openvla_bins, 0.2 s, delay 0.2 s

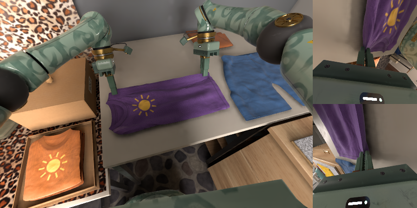R 201 -131 582, 11 89 45, -23 -42 88, 4. L -159 -50 526, 13 88 45, 22 42 -88, 4. Base. Head -8 56. Camera 563, 0 -56 -83

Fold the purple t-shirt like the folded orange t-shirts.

127 129 129 128 128 128 3 128 128 129 128 128 128 3 128 128 128 128 128
